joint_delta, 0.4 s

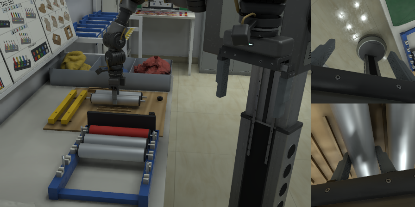R joints 68 94 -132 96 -26 -4 -44, 162 -652 45, 0 0 -100, -73 -69 0, 49. L joints 130 27 -129 90 -72 35 147, 565 286 452, 0 0 -100, 0 -100 0, 110. Torso joints 874. Base. Camera 1098 597 691, -64 -66 -39, -73 68 3

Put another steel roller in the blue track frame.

R544585689627259457537490 L498498499496500501498500 B500500500
